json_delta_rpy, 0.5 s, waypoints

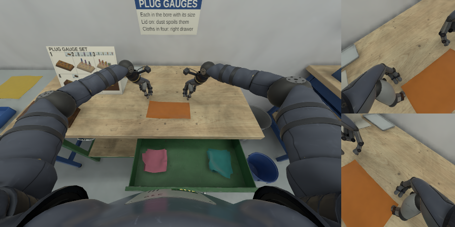R 639 -103 961, -37 18 -91, 91 25 -32, 29, tips 15 25 124, 24 69 125, 7 69 125, -10 40 66, -22 40 59. L 649 142 963, -37 -20 -91, -92 22 33, 27, tips 15 -26 124, 23 -68 125, 7 -68 125, -10 -40 66, -22 -39 59. Base. Head 0 54. Camera 123 0 1493, 58 0 -81, 0 -100 0

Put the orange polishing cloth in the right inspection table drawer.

{"right": {"position": {"x": -11.3, "y": 18.3, "z": 9.3}, "rotation": {"roll": -5.3, "pitch": -9.6, "yaw": 15.1}, "grip": 0.35, "thumb": {"thumb_x": 0.0, "thumb_y": -2.0, "thumb_z": 0.0}, "index": {"index_x": 0.0, "index_y": 3.1, "index_z": 0.0}, "middle": {"middle_x": 0.0, "middle_y": 3.1, "middle_z": 0.0}, "little": {"little_x": 0.2, "little_y": -0.1, "little_z": -0.6}}, "left": {"position": {"x": -24.6, "y": 18.3, "z": 16.8}, "rotation": {"roll": 5.7, "pitch": -9.2, "yaw": -13.0}, "grip": 0.31, "thumb": {"thumb_x": 0.0, "thumb_y": 0.9, "thumb_z": 0.0}, "index": {"index_x": 0.0, "index_y": -0.1, "index_z": 0.0}, "middle": {"middle_x": 0.0, "middle_y": -0.8, "middle_z": 0.0}, "ring": {"ring_x": -0.1, "ring_y": -0.2, "ring_z": 0.1}, "little": {"little_x": 0.6, "little_y": 0.0, "little_z": -1.2}}, "base": {"forward": 0.1, "left": 0.0, "turn_left": 0.1}, "head": {"pan": -0.4, "tilt": -0.1}}
